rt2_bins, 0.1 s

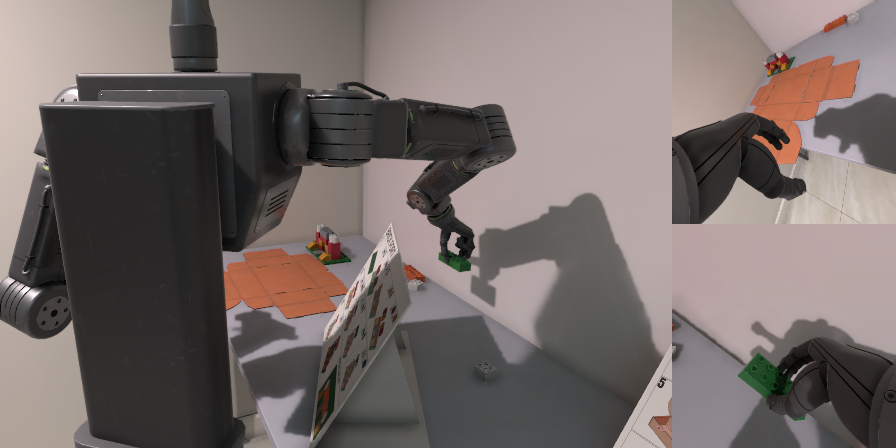R 601 -354 146, 0 0 -100, 59 -80 0, 27, tips 12 19 104, 19 58 105, 5 58 105, -9 35 47, -18 35 43. L 340 197 134, 0 0 -100, -100 0 0, 49, tips 13 -8 104, 20 -70 106, 5 -70 105, -8 -34 55, -18 -33 50. Base. Camera -628 -410 570, 92 27 -27, 28 -96 0

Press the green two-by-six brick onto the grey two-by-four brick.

0 128 128 128 128 128 128 217 128 128 128 128 128 128 128 128 128 128 128 128 128 128 128 128 128 128 128 128 128 100 128 128 128 128 128 128 128 128 128 128 128 128 128 128 128 138 139 128
